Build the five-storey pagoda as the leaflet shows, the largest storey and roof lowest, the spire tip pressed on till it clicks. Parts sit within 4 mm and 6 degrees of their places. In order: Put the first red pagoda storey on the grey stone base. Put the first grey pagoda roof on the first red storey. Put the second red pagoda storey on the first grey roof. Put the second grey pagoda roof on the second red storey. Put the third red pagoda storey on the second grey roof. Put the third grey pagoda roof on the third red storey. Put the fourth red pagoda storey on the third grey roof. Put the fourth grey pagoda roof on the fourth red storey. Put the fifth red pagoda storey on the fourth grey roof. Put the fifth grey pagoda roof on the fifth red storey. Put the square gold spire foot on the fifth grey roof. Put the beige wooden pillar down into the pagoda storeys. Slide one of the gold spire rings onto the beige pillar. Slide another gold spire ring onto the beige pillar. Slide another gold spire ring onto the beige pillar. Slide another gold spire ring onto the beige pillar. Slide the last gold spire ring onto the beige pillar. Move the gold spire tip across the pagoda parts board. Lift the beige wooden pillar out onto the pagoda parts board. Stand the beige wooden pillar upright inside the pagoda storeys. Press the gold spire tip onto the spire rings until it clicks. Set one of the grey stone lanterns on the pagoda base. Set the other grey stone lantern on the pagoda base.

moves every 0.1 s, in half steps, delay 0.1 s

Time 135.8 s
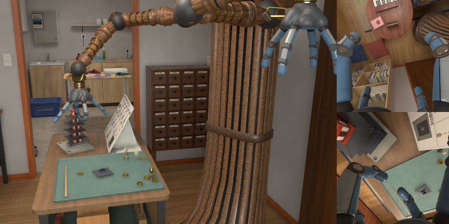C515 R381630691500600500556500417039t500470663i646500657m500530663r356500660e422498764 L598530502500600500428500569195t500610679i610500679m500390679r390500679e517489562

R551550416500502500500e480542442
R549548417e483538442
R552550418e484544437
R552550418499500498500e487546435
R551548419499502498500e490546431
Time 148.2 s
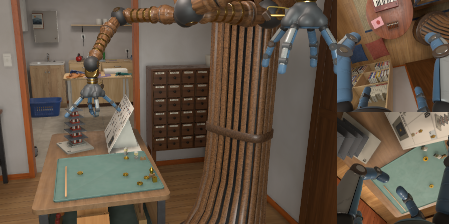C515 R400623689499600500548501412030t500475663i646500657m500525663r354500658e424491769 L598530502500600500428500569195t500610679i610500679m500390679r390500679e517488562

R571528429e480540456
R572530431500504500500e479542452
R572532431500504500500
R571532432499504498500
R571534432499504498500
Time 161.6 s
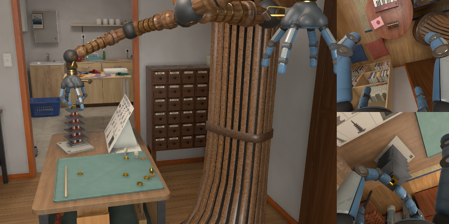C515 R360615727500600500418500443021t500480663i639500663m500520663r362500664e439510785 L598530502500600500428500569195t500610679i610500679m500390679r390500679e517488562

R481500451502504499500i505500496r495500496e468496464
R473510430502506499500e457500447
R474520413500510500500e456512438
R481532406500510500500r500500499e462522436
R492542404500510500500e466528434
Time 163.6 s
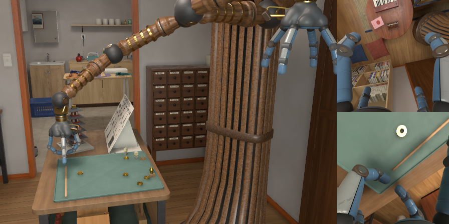C515 R368662647501600500404501471021t500480663i646500657m500520663r356500659e422542721 L598530502500600500428500569195t500610679i610500679m500390679r390500679e517488562

R501514494
hold
R498504501
hold
hold
hold
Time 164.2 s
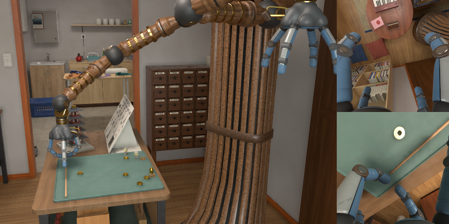C515 R369665646500600500404500471021t500480663i646500657m500520663r356500659e423544718 L598530502500600500428500569195t500610679i610500679m500390679r390500679e517488562

hold
R499500503
hold
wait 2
R501514497500502500500
R501528494
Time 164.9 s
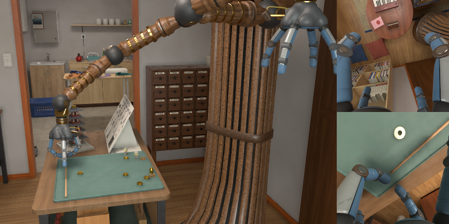C515 R369665646500600500404500471021t500480663i646500657m500520663r356500659e423543719 L598530502500600500428500569195t500610679i610500679m500390679r390500679e517488562

R504542491
R502550492e512520462
R503550493e513520464
R499542498e511518472
R500532500
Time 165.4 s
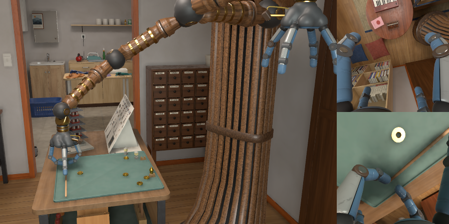C515 R370675644500600500404500472021t500480663i646500657m500520663r355500659e426549710 L598530502500600500428500569195t500610679i610500679m500390679r390500679e517488562

R498520501
hold
hold
R498502501
hold
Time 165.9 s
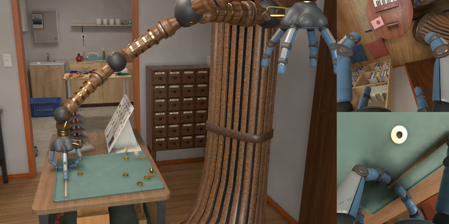C515 R370680644500600500404500472021t500480663i646500657m500520663r355500659e428551707 L598530502500600500428500569195t500610679i610500679m500390679r390500679e517488562

hold
hold
Rt500505500m500494499r499500498
hold
Rt500505500
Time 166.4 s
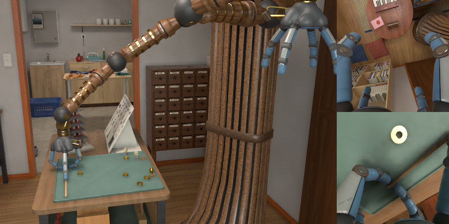C515 R370680644500600500404500472019t500481663i646500657m500519663r356500659e428551707 L598530502500600500428500569195t500610679i610500679m500390679r390500679e517488562

Rt500505500m500495500
Rt500505500m500495500
Rt500505500m500495500
Rt500505500m500495500
Rt500505500m500495500
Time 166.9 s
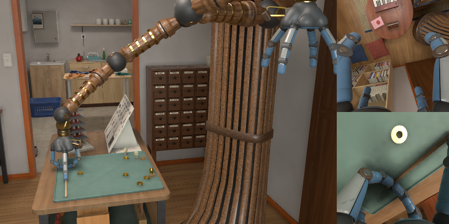C515 R370680644500600500404500472002t500489663i646500657m500511663r359500662e428551707 L598530502500600500428500569195t500610679i610500679m500390679r390500679e517488562

Rt500504496i498500502m500493494r497500497
Rt500508491i493500506m500485487r499500500
Rt500513486i493500506m500479479r503500503
Rt500514488i492500506m500479481r507500505
R498500501t500515488r508500506
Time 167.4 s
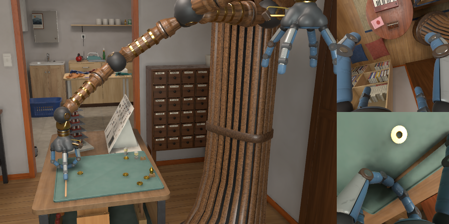C515 R370680644500600500404500472000t500490663i644500659m500510663r359500662e428551707 L598530502500600500428500569195t500610679i610500679m500390679r390500679e517488562

R498494501i492500506r508500506
R498488501i492500506m500478481r508500506
R499478498i492500506r508500505
R500462496i492500506m500478480r508500505
R500442493i492500505r508500505
